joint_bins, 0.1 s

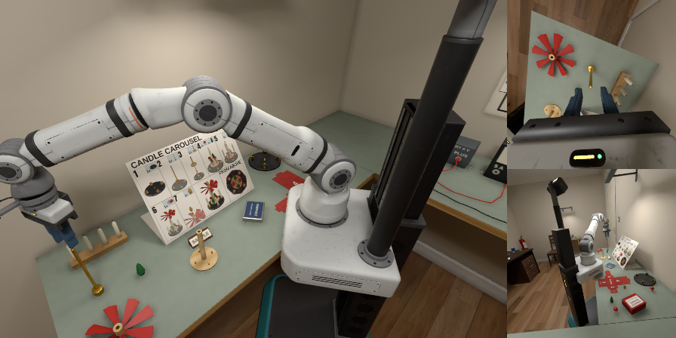R joints -27 50 57 0 74 -51, 677 320 227, -1 0 -100, 98 -20 -1, 34. Torso joints 519. Base. Camera 156 649 725, 15 -80 -58, -98 -18 -1

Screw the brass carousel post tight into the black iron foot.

128 129 130 128 125 128 78 128 128 128 128
